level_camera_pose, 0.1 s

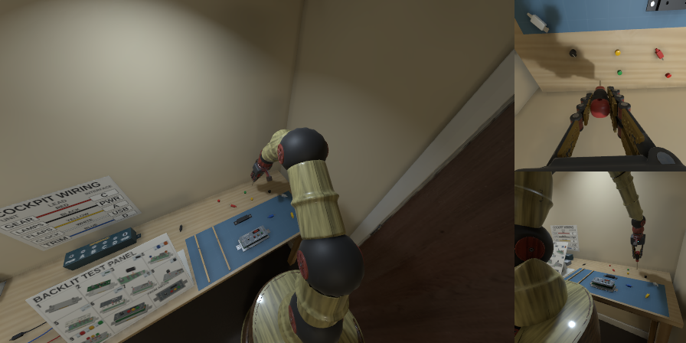R -2 771 726, -20 91 37, -87 0 -49, 31. Base. Camera 1779, 0 71 71, 100 0 0
R499693431480591537413500451031 B500500500

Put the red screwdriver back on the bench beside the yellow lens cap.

R500693431480591537413500451022
